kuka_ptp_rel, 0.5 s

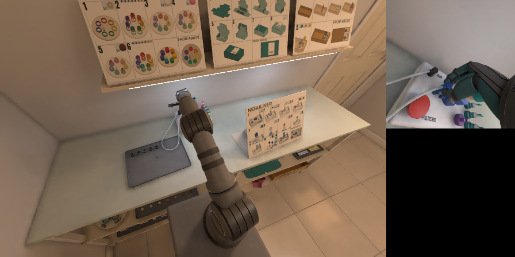R joints -10 54 -20 63 2 30 19, 683 -41 127, -2 -5 -100, 95 -32 0, 9, tips 12 28 104, 21 49 105, 6 51 105. Torso joints 586. Base. Head -19 49. Camera 14 134 735, 63 -21 -75, -32 -95 0

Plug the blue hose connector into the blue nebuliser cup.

PTP_REL {A1 -0.17, A2 -0.68, A3 0.02, A4 3.66, A5 0.27, A6 -5.11, A7 0.37}
GRIP(0.0)
SET_thumb({thumb_x 1.5, thumb_y -0.1, thumb_z -0.9})
